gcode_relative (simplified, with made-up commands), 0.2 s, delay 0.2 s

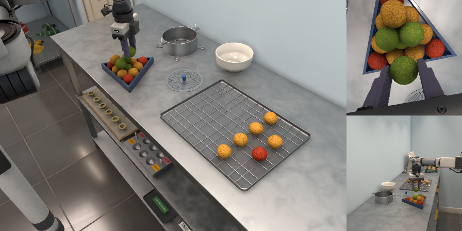R 658 102 950, 1 0 -100, 93 37 1, 38. Base. Camera 116 -661 1495, 50 52 -69, 68 -73 -6

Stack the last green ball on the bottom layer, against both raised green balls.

G91 G1 X-0.1 Y0.2 Z-3.6 A0.0 B0.0 C0.0 S34.4
